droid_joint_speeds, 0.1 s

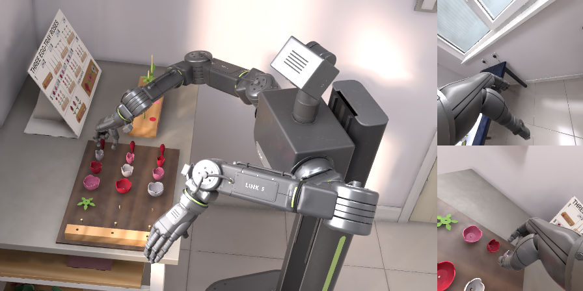R joints 53 67 -57 112 44 -78 71, 527 -338 129, 0 4 -100, 89 -45 -2, 21, tips 13 16 104, 13 63 105, 5 36 62, -8 34 55, -18 33 50. L joints -17 131 32 118 93 -65 74, 484 272 353, 0 0 -100, -94 -34 0, 81, tips 13 10 103, 18 -89 104, 3 -90 105, -11 -90 102, -24 -88 86. Torso joints 688. Base. Camera 726 1116 1402, -28 -71 -65, -95 29 10

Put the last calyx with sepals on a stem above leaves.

[0.52, -0.56, -0.75, -0.44, -0.12, 0.16, 0.12, 0.74, 0.000, 0.000, 0.000, 0.000, 0.000, 0.000, 0.000, 0.000, 0.000, 0.000, 0.000, 0.000, 0.000, 0.000, 0.000, 0.01, 0.00, 0.01, -0.01, 0.02, -0.01, -0.01, 0.00, 0.000, 0.000, 0.000, 0.000, 0.000, 0.000, 0.000, 0.000, 0.000, 0.000, 0.000, 0.000, 0.000, 0.000, 0.000, -0.006, 0.000, 0.000, 0.00]
